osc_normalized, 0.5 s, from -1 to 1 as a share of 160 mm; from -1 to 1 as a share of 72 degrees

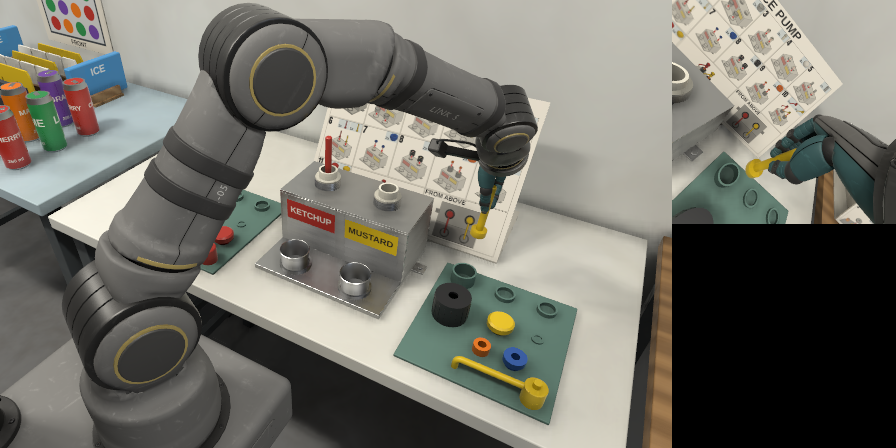R 550 -217 173, 0 -1 -100, 100 0 0, 3, tips 13 30 104, 20 45 105, 6 47 105. Base. Camera -136 -322 616, 70 38 -60, 49 -87 2

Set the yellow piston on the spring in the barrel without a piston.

[-0.010, 0.662, 0.221, 0.000, 0.000, 0.000, 1.00, 0.000, 0.000, 0.000, 0.000, 0.000, 0.000, -0.005, -0.008, -0.003, 0.000, 0.000, 0.000]
